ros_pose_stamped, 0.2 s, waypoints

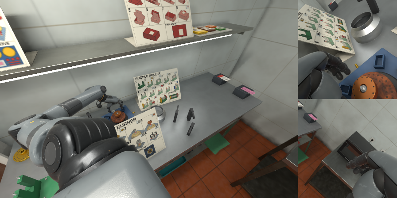R 510 -330 586, 0 0 -100, 100 0 0, 96, tips 17 -13 122, 29 106 123, 6 107 125, -18 107 121. L 230 686 127, -1 2 -100, -100 2 1, 72, tips 17 -3 124, 28 -91 125, 6 -91 124, -13 -40 66. Base. Head 54 43. Camera 98 67 768, 43 60 -68, 81 -58 0
right_pose: {position: {x: 0.5103, y: -0.3302, z: 0.5860}, orientation: {x: 0.707, y: 0.707, z: 0.000, w: 0.000}}
right_gripper: {position: 0.0960}
right_thumb: {thumb_x: 0.0168, thumb_y: -0.0127, thumb_z: 0.1219}
right_index: {index_x: 0.0291, index_y: 0.1060, index_z: 0.1235}
right_middle: {middle_x: 0.0056, middle_y: 0.1070, middle_z: 0.1246}
right_ring: {ring_x: -0.0180, ring_y: 0.1068, ring_z: 0.1211}
left_pose: {position: {x: 0.2296, y: 0.6858, z: 0.1275}, orientation: {x: -0.699, y: 0.715, z: 0.011, w: 0.001}}
left_gripper: {position: 0.0721}
left_thumb: {thumb_x: 0.0171, thumb_y: -0.0026, thumb_z: 0.1236}
left_index: {index_x: 0.0276, index_y: -0.0913, index_z: 0.1252}
left_middle: {middle_x: 0.0056, middle_y: -0.0911, middle_z: 0.1245}
left_ring: {ring_x: -0.0131, ring_y: -0.0403, ring_z: 0.0664}
base: {forward: 0.0000, left: 0.0000, turn_left: 0.000}
head: {pan: 0.951, tilt: 0.749}

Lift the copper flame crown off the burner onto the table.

right_pose: {position: {x: 0.5105, y: -0.3301, z: 0.5860}, orientation: {x: 0.707, y: 0.707, z: 0.000, w: 0.000}}
left_pose: {position: {x: 0.2311, y: 0.6670, z: 0.1333}, orientation: {x: -0.673, y: 0.739, z: 0.007, w: 0.002}}
left_gripper: {position: 0.0724}
left_thumb: {thumb_x: 0.0173, thumb_y: -0.0027, thumb_z: 0.1236}
left_index: {index_x: 0.0275, index_y: -0.0918, index_z: 0.1252}
left_middle: {middle_x: 0.0056, middle_y: -0.0908, middle_z: 0.1248}
left_ring: {ring_x: -0.0132, ring_y: -0.0405, ring_z: 0.0664}
base: {forward: 0.0000, left: 0.0001, turn_left: 0.000}
